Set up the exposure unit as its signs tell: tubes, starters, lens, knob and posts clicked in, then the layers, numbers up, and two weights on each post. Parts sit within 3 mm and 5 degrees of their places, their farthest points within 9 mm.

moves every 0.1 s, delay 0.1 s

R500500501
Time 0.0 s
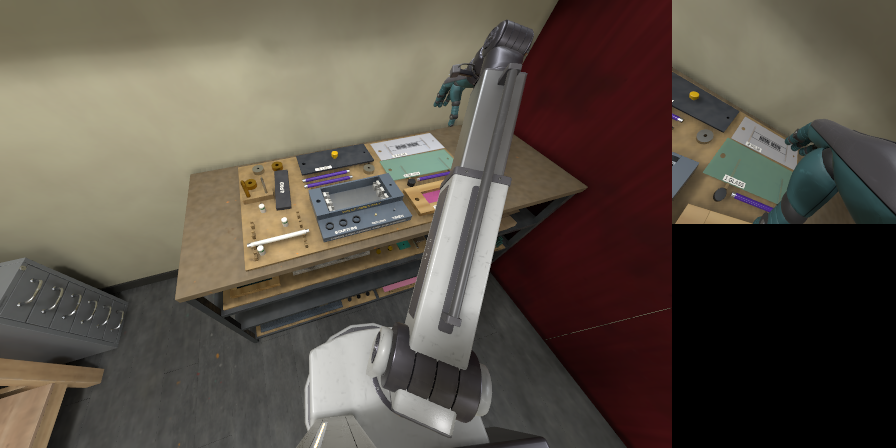C553 R587590426500600500492500600093t515490622i521603619m504605623r487605619l472601598e585551379

R500498501
R500494501e499493500
R500488500e499487499
R500482500e500482500
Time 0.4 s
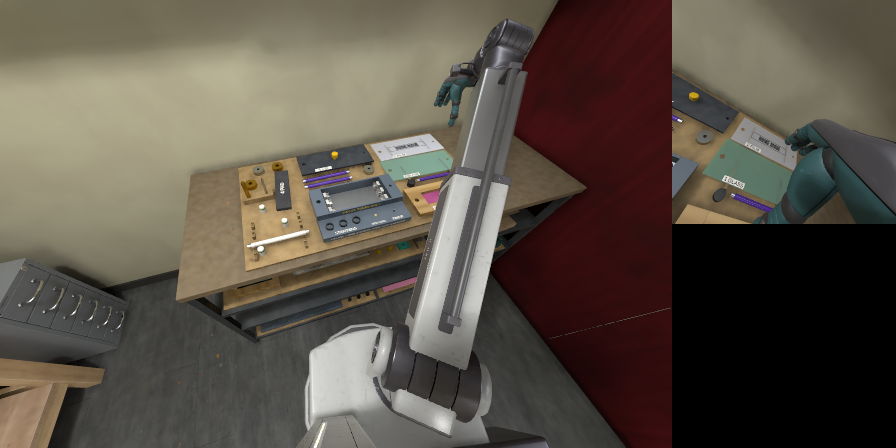C553 R587589427500600500492500600093t515490622i521603619m504605623r487605619l472601598e585551379

R500477501e500477500
R500474501e500474501
R500475501e500475500
R500479501e501480501
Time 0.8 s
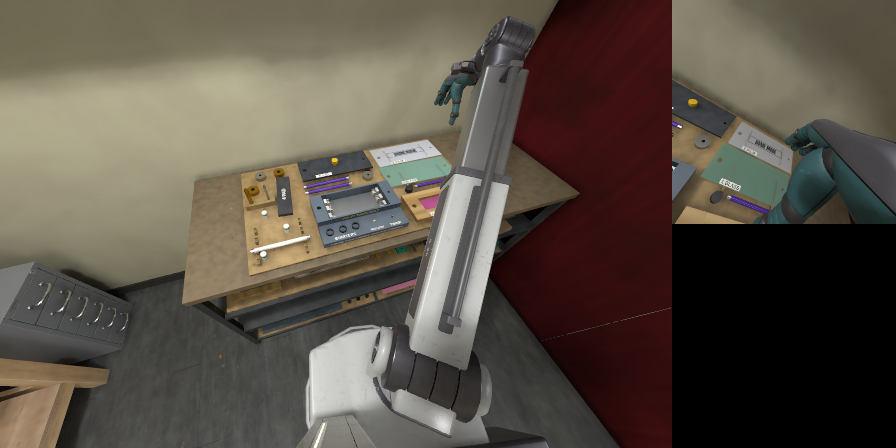C552 R593585432500600500491500600093t515490622i521603619m504605623r487605619l472601598e591548384

R500482501e500481500
R500481501e500480500
R500478501e500478500
R500480500e500480500
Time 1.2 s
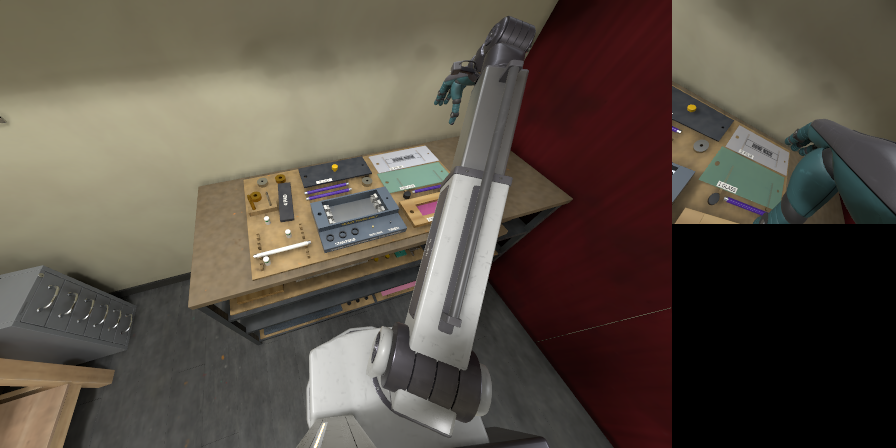C553 R584586427500600500492500600093t515490622i521603619m504605623r487605619l472601598e582549379

R500480500e500479500
R500479501e500479500
R500481501e500480501
R500480501e500480500
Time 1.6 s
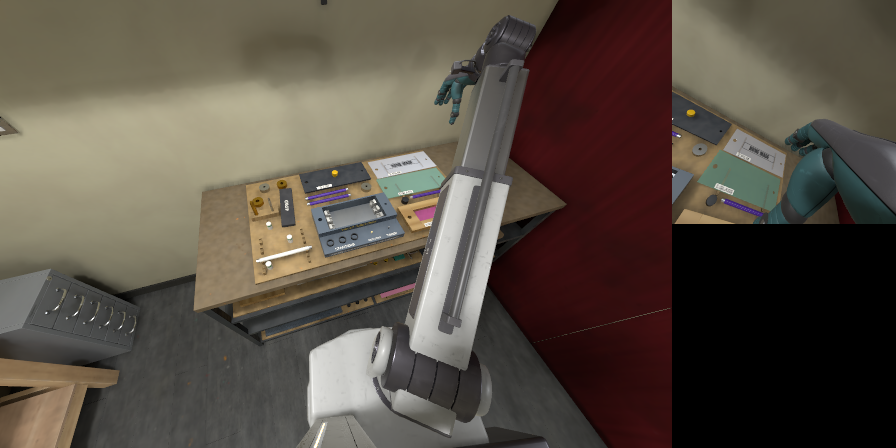C553 R585585427500600500491500600093t515490622i521603619m504605623r487605619l472601598e583548379

R500481501e501481500
R500483501e500482500
R500487501e500486500
R500492501
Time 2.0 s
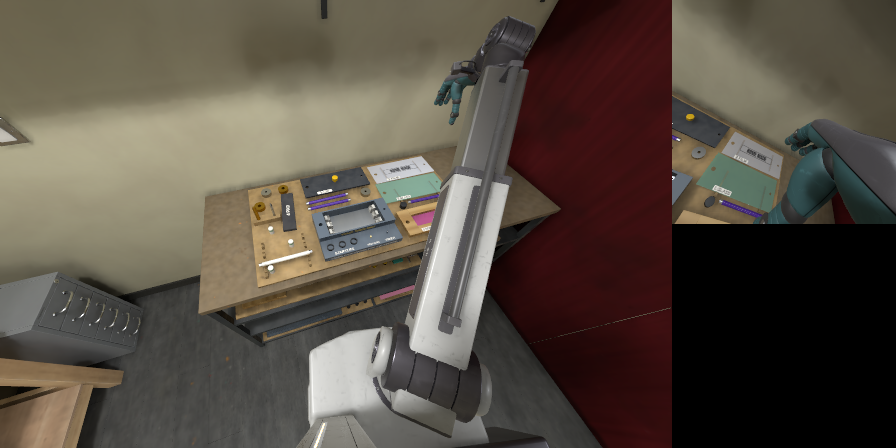C554 R592591424500600500491500600093t515490622i521603619m504605623r487605619l472601598e591553376

hold
hold
hold
hold
hold
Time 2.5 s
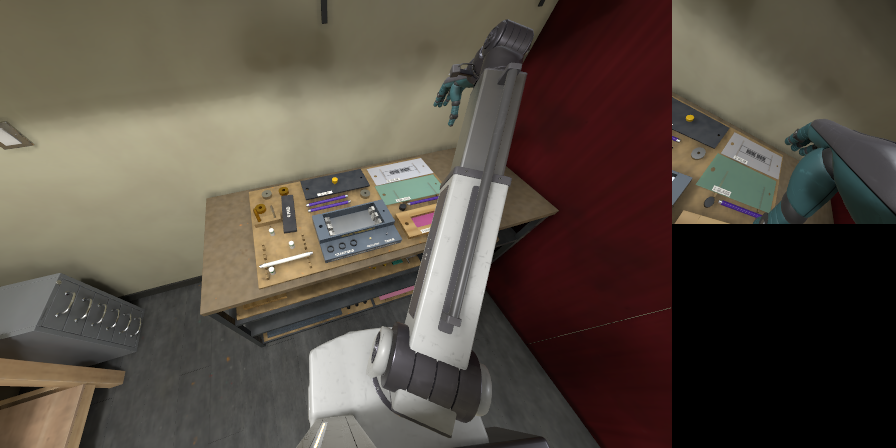C552 R584585430500600500491500600093t515490622i521603619m504605623r487605619l472601598e583547382

hold
Ri501500500r500495501l500499500
Rm501500500r500474502l501486506
Ri502500500m502500500r501442488l504458504
Rm502500500r503435465l508439486
Rr504453461l509446469
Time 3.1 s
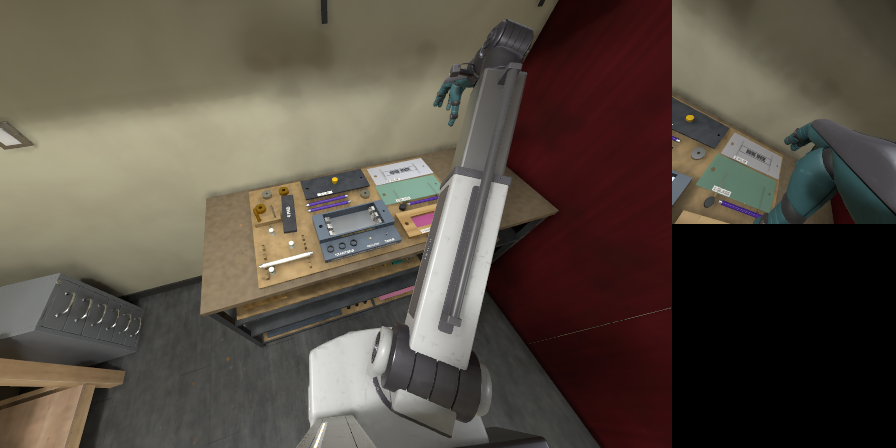C552 R584585430500600500491500600093t515490622i523603619m505605623r487565618l473576606e583547382

Rr503480468
Rr501495489l503491481
Rr500499497l502498493
R497504501t500503500i500498501m500497500r500499496l502499496
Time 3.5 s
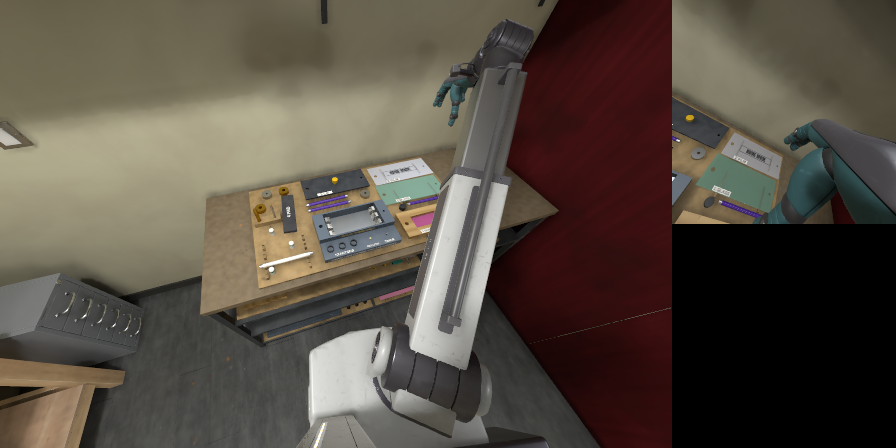C552 R584585430500600500491500600093t515490622i523603619m506605623r491532582l481533574e583547382

R490512501500499500500t500507500i500494502m500493500l501499498
R481522501t500510500i500491503m500490500
R472533502500498500500t500511500i500490503m500489500
R466540502500498500500t500511500i500490502m500489500
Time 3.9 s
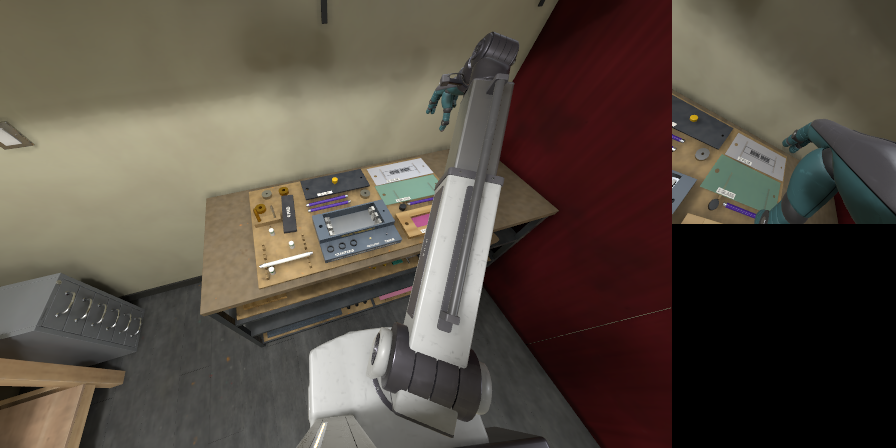C552 R578592430500600500490500599084t515498622i523597621m506597623r491532579l482532571e579551382

R464541502500498500500t500511500i500490501m500489500
R464541502500498500500t500510500i500489501m500489500
R464541502500498500500t500508500i500489500m500489500
R464541502500497500500t500506500i500489500m500488500
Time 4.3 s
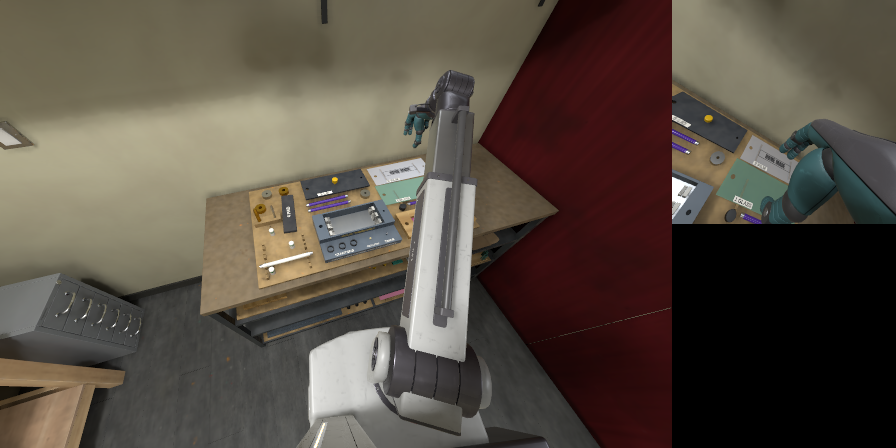C552 R563610431500600500486500599059t515510622i523584623m506584623r491532579l482532571e566567381

R465541502500497501500t500505500i500490500m500488500
R465541502500498501500t500506500i500490500m500489500
R464541501500498500500t500507500i500495500m500495500
R464541501500498500500t500508500i500495500m500496500
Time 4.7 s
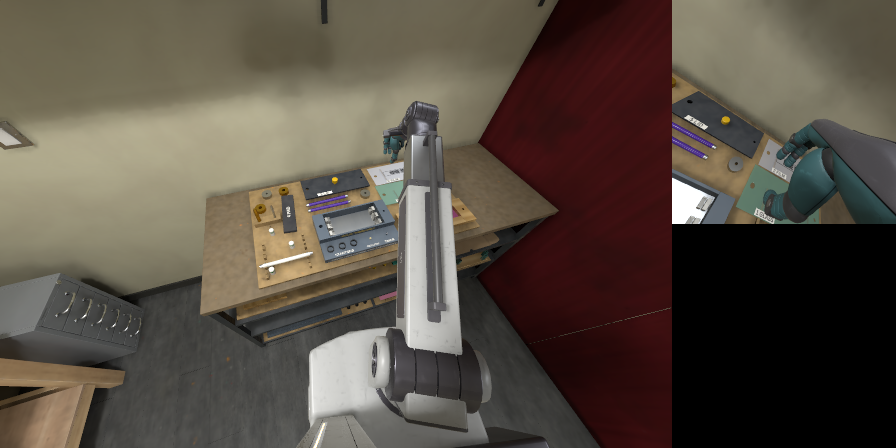C552 R549626431500600500483500599041t515516622i523573623m506571623r491532579l482532571e554582381

R464542502500498500500t500507500
R465542502500497500500t500503500
R465541502500497501500t500505500
R464541502500498501500t500506498i500496499m500497499l501500500
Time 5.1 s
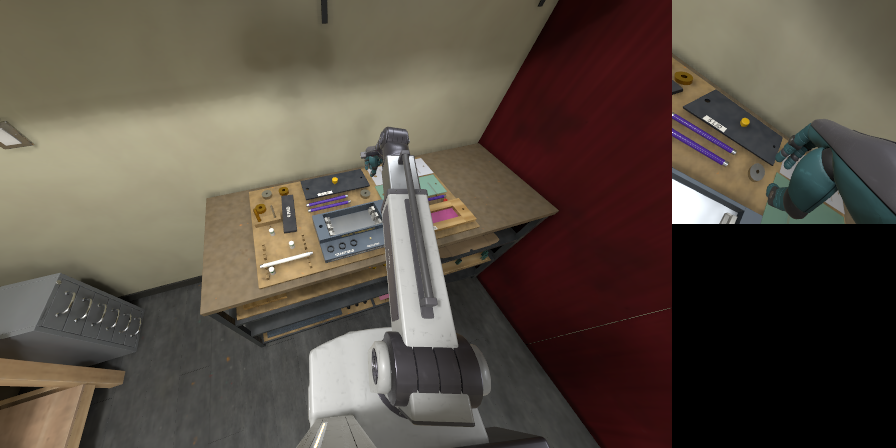C552 R531647432501600499479501598029t515524622i523568623m506567623r491532579l482532571e542598381

R464541502500498500500t500501500i501500500m501500500
R465541502501498500500t500501500
R465541501501498501500m500502500
R465541501500498501500i500501500m500501500
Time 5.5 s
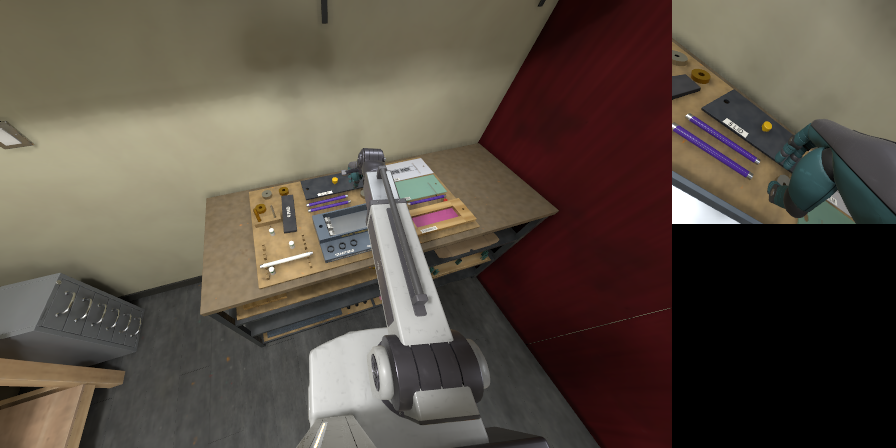C552 R516665432500600500476500597025t515527622i524567623m507567623r491531579l482532570e529612382

R465541502500497500500
R465541502500497500500
R465541501
R469536501500498501500
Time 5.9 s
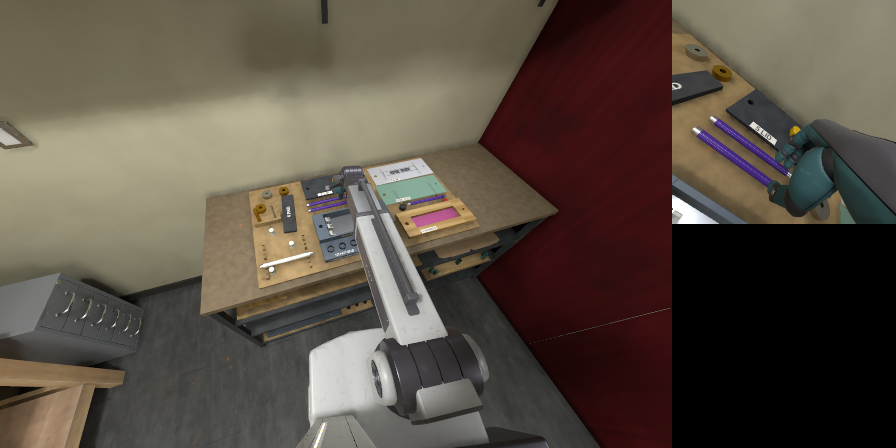C552 R500683433501600500473500596025t515528622i524568623m507568623r491531579l482532570e517628383

R477527501
R486516501
R495506501
hold
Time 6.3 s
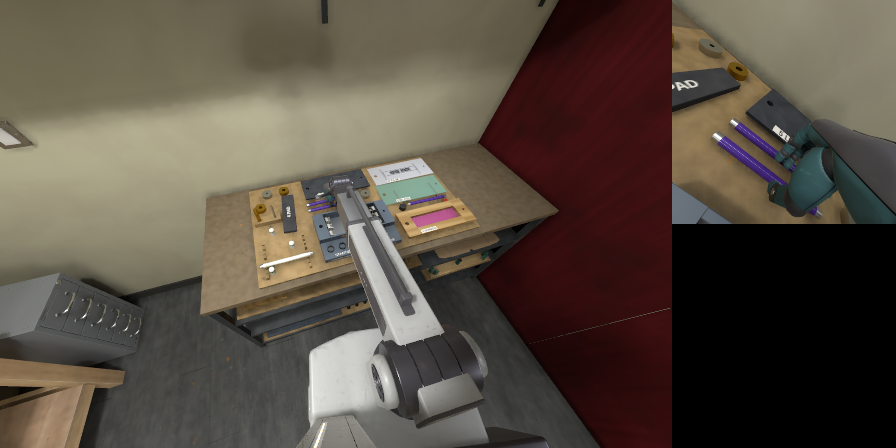C552 R491693433500600500471500596025t515528622i524568623m507568623r491531579l482532570e509638384

R501500500
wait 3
R501500501
hold
R502500501
hold
hold
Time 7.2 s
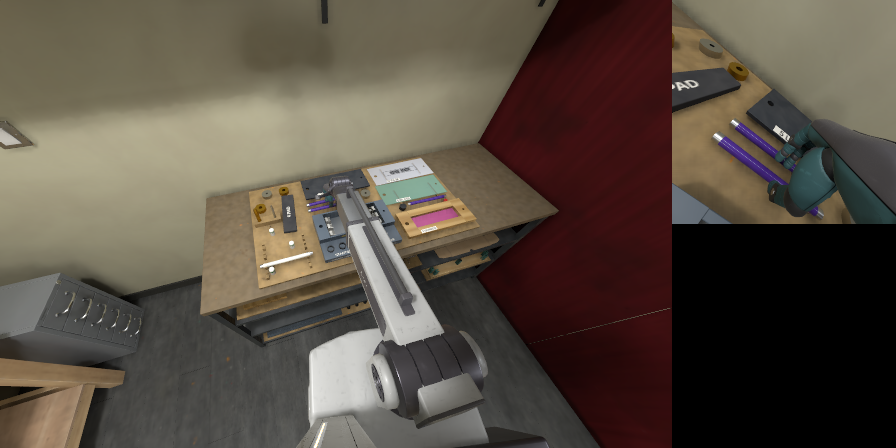C552 R491693433500600500471500596025t515528622i524568623m507568623r491531579l482532570e509638384

R501508500499500499500
R501516500
R501517500
R501513499
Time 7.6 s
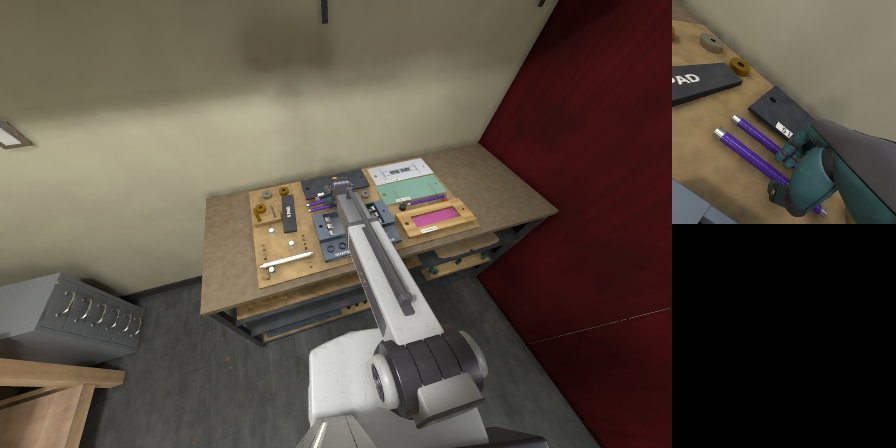C552 R491697433501600499471501596025t515528622i524568623m507568623r491531579l482532570e509641384

R501507499
R501502500499500500500
hold
R501500501
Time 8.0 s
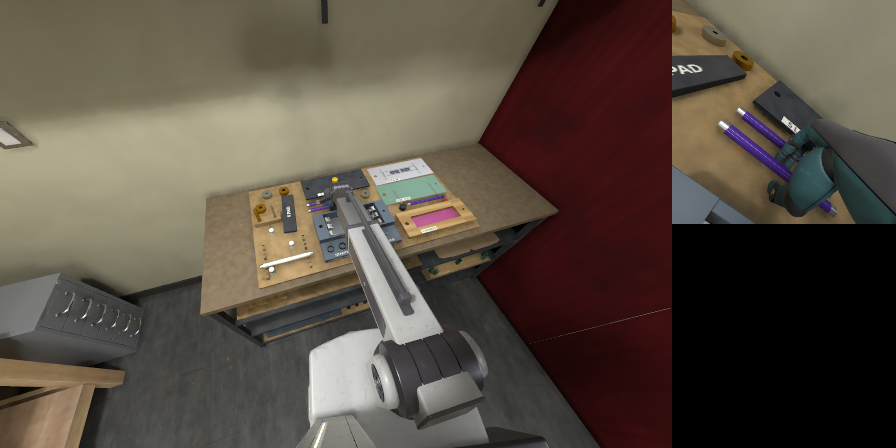C552 R492700433501600499471501596025t515528622i524568623m507568623r491531579l482532570e509644384

Rt500502500i500499500m500498500
Rt500505500i500496500m500495500
hold
Rt499505500i500495500m500495500
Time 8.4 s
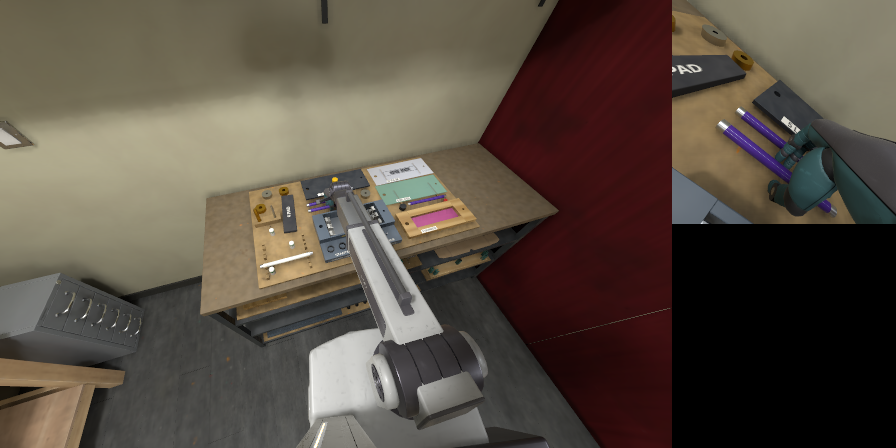C552 R492700433501600498471502596022t516529622i524567623m507566623r491531579l482532570e509644385

Rt499505500i500495500m500495500
Ri500496499
Rt500502499i500499500m500499499
Rt501509496i499497499m499496498r500499497l500500499
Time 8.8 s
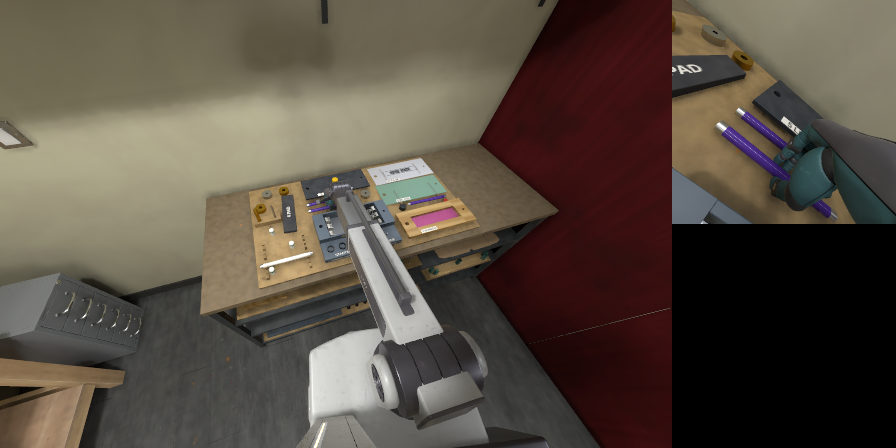C552 R492700433501600498471502596013t515533623i524562623m507561623r491531579l482532570e509644385

Rt502516493i498494498m499493496r500499496l501499496
Rt502518493i498492498m499491496l502499496
Rt502516494i499491498m500491496r500499496l502500496
Ri499491498r500499496l502500496
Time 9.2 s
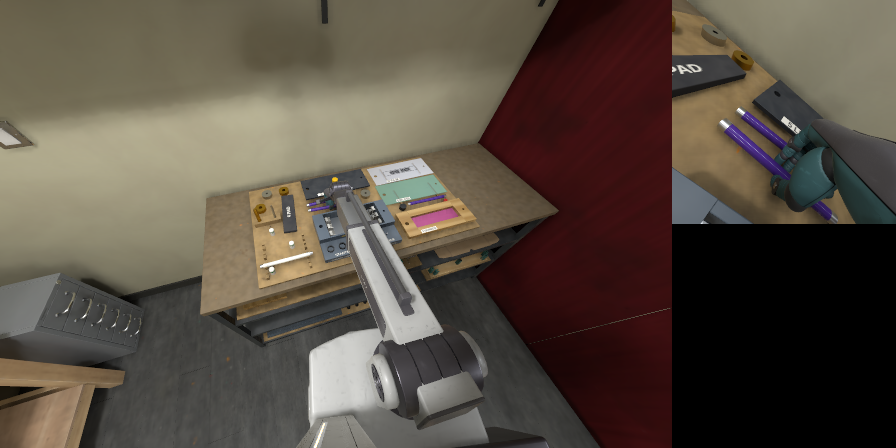C552 R492700433501600498471502596011t515535621i523562622m506561622r491531576l483531567e509644385

Rr500499496l501499496
Rr500499496l501499496
Rr500499496l500499496
R501499500
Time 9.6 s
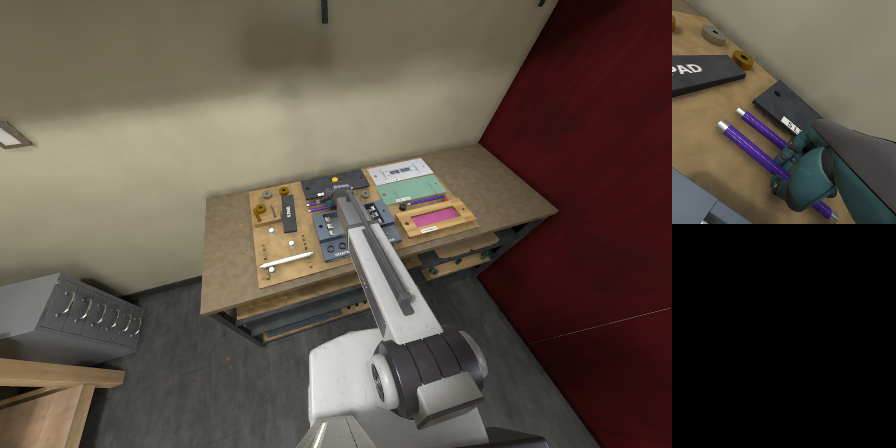C552 R492700433501600498471502596011t515535621i524561623m507561622r491529572l484530562e509644385

R501493500t501516494r500499496l500500498
R500486501r500499496l500501498
R500477501
R501469501r500500496
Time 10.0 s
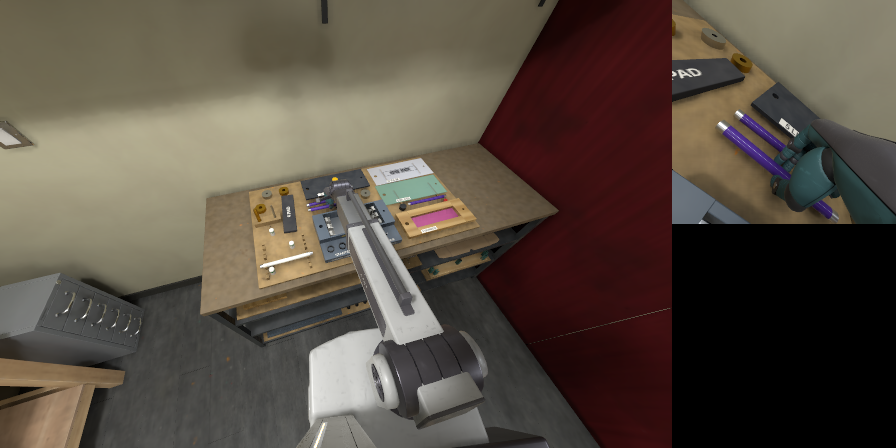C552 R492698433501600498471502596011t515535621i524561623m507561622r491529569l483530559e509641384

R501463500
R501461500
R501469501
R501480501r500500497
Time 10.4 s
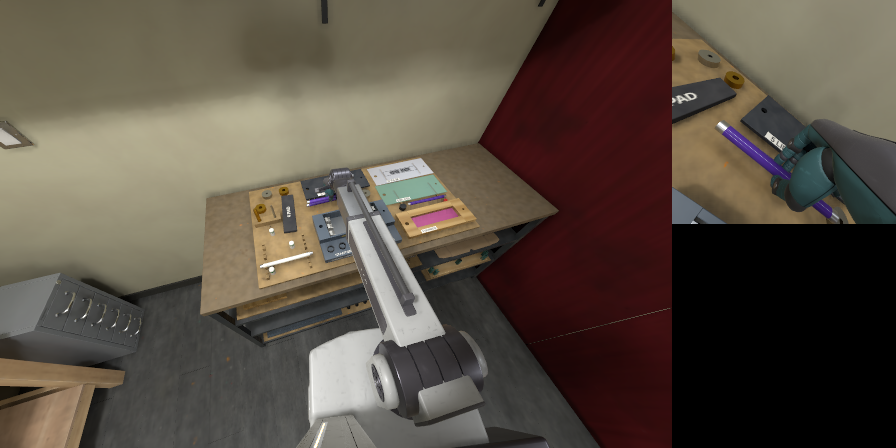C552 R492682433501600499471502596011t515535621i524561623m507561622r492528566l483531557e509629384

R500490501
hold
hold
hold
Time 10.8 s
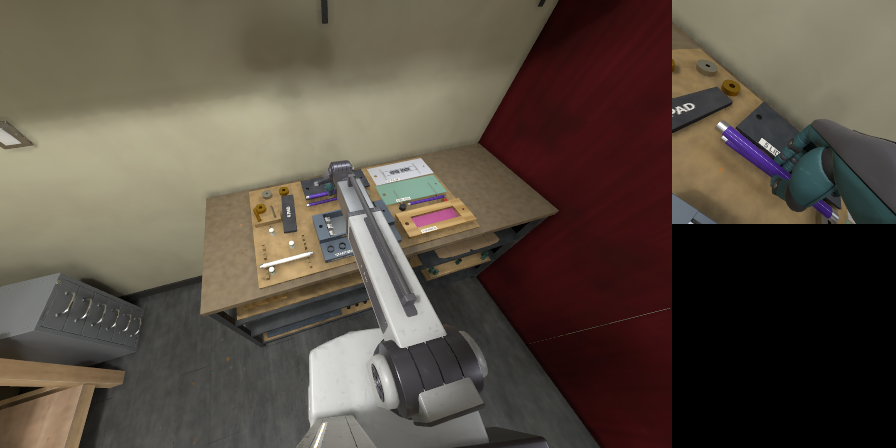C552 R492677433501600498471502596011t515535621i524561623m507561622r492528565l483531557e509624384

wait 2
B499494500
B497483500
B495472500
R504499500 B494461499
